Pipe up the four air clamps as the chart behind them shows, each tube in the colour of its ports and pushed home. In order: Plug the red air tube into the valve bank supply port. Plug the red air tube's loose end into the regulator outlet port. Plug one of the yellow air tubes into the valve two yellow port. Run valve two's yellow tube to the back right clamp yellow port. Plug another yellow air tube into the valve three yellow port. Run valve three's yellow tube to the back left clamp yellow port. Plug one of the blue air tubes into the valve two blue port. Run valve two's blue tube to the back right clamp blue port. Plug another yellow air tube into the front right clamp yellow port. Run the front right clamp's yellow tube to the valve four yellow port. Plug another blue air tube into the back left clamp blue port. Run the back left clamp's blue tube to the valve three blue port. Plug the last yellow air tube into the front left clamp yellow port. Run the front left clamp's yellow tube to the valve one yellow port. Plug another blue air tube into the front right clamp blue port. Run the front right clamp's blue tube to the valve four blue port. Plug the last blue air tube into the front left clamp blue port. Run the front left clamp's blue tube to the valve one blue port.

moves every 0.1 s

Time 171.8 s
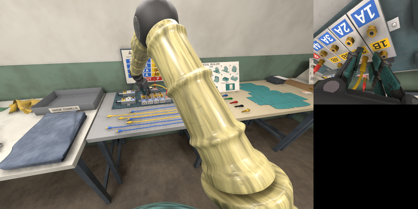C535 R477613456526588539417500555027e500500338 E482534

R494487491
R486473481
R479466470499499499500
R475469464497497499500
R472478459492494497500e502481478
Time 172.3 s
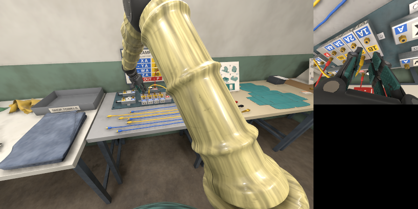C535 R467599442526589537415503552027e498492327 E482534

R471484456489491496500e506485485
R474490457487489495500
R482493460485488495500
R502494469484487495500
R523496479484487495500
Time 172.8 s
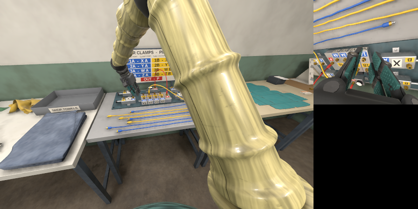C534 R461594422529593521407523529027e503485322 E482534

R542498488485488495500
R552498494485488495500e544494515
R557498496485488495500e546496516
R559498497485488495500e543497515
R558498497485487494500e540499513
